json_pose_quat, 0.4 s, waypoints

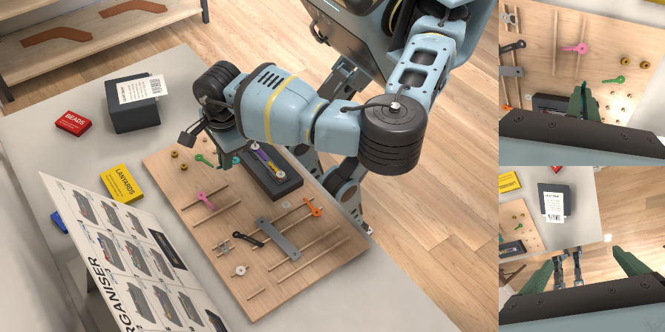R 438 -249 339, 0 0 -100, 0 -100 0, 110. L 506 149 75, 1 0 -100, -5 -100 0, 6. Base. Camera 800 732 860, -33 -54 -78, -84 55 -3
{"right": {"position": [0.438, -0.249, 0.339], "rotation": [0.000, -1.000, 0.000, 0.000], "gripper": 0.110}, "left": {"position": [0.506, 0.149, 0.075], "rotation": [0.001, 1.000, -0.026, 0.005], "gripper": 0.006}, "base": [0.000, 0.000, 0.000]}

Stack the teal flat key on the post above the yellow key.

{"left": {"position": [0.457, 0.178, 0.084], "rotation": [0.001, 0.901, -0.434, 0.001], "gripper": 0.000}}
